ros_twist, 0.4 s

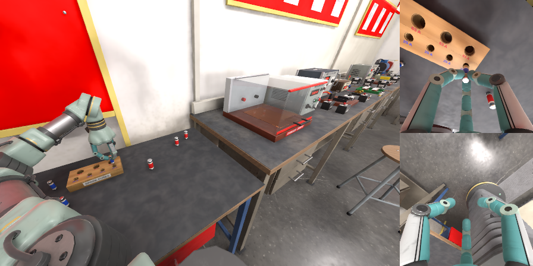R 423 -208 960, 0 -1 -100, -100 3 0, 50, tips 0 -33 146, 29 16 147, -28 17 147. L 213 687 891, 0 0 -100, 75 67 0, 8, tips 0 11 145, 11 -6 146, -11 -6 146. Base. Head 40 30. Camera 102 69 1300, 66 55 -51, 64 -77 0

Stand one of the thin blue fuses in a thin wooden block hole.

right_twist: {linear: {x: 0.000, y: 0.000, z: 0.000}, angular: {x: 0.00, y: 0.00, z: 0.00}}
right_gripper: {position: 0.050}
right_thumb: {thumb_x: 0.000, thumb_y: 0.000, thumb_z: 0.000}
right_index: {index_x: 0.000, index_y: 0.000, index_z: 0.000}
right_middle: {middle_x: 0.000, middle_y: 0.000, middle_z: 0.000}
left_twist: {linear: {x: -0.002, y: 0.000, z: -0.019}, angular: {x: 0.00, y: 0.00, z: 0.00}}
left_gripper: {position: 0.005}
left_thumb: {thumb_x: 0.000, thumb_y: 0.000, thumb_z: 0.000}
left_index: {index_x: 0.000, index_y: 0.000, index_z: 0.000}
left_middle: {middle_x: 0.000, middle_y: 0.000, middle_z: 0.000}
cmd_vel: {linear: {x: 0.000, y: 0.000}, angular: {z: 0.000}}
head: {pan: 0.00, tilt: 0.00}
